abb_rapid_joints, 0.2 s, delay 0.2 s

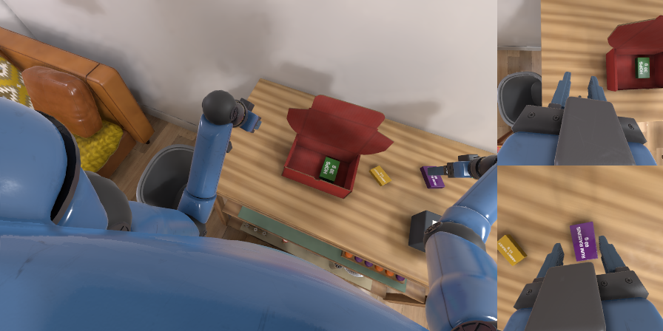R joints 33 39 55 18 -80 -54, 642 -504 69, 36 13 -92, 34 -94 0, 67. L joints -4 5 132 6 -103 -8, 514 161 219, 56 -14 -82, -26 -97 0, 34. Torso joints 646. Base. Camera 90 21 792, 43 15 -89, 33 -94 0
T_ROB_R: MoveAbsJ [33.4,39.0,54.8,18.2,-80.1,-54.4], vmax, fine, tool0;
T_ROB_R: g_MoveTo 66.8;
T_ROB_L: MoveAbsJ [-4.1,5.4,132.4,6.1,-103.2,-7.6], vmax, fine, tool0;
T_ROB_L: g_MoveTo 34.3;
Set_torso [645.8];
Set_base [0.0,0.0,0.0];

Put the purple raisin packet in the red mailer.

T_ROB_R: MoveAbsJ [33.6,42.0,40.9,19.1,-69.8,-58.3], vmax, fine, tool0;
T_ROB_R: g_MoveTo 61.7;
T_ROB_L: MoveAbsJ [-4.1,5.3,132.5,6.2,-103.2,-7.6], vmax, fine, tool0;
Set_base [0.0,-0.2,0.0];
